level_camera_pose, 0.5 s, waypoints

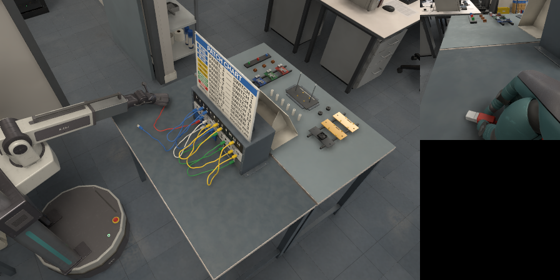R -291 1387 1351, -5 80 60, 100 1 7, 0, tips 18 43 121, 17 65 123, 6 34 83, -9 30 73, -17 30 64. Base. Camera 1400, 0 80 59, 100 0 0
R427847588495580560600501507000t500500500i500500500m500500500r500500500l500500500 B500500500

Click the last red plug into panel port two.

R427839588495580559600501507000t500513494i501485496m501498494r500499493l501500495 B500501500
